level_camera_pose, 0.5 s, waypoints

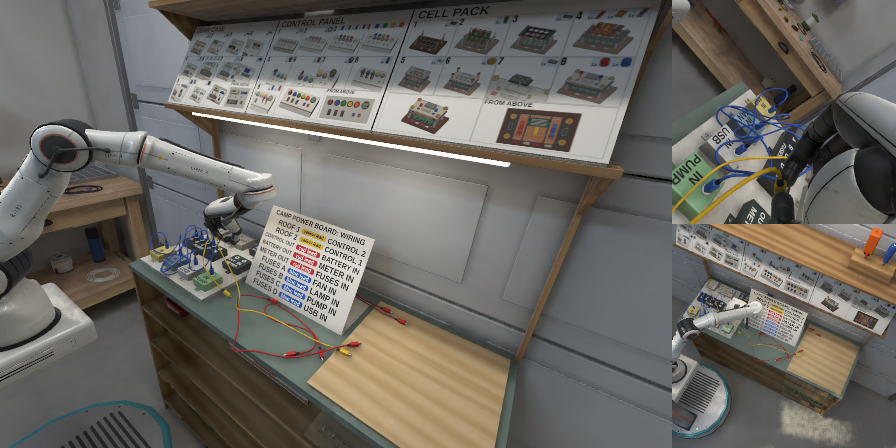R -346 482 905, -8 96 27, -89 -19 42, 0, tips 23 50 155, 26 78 157, 9 64 89, -14 61 79, -31 60 72. Base. Camera 662, 3 40 91, 100 -6 0
R413621476492596527411481542000t500500500i500500500m500500500r500500500l500500500 B500500500

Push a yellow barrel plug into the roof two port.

R406616477492596526412481544000t501509496i501492496l501499500
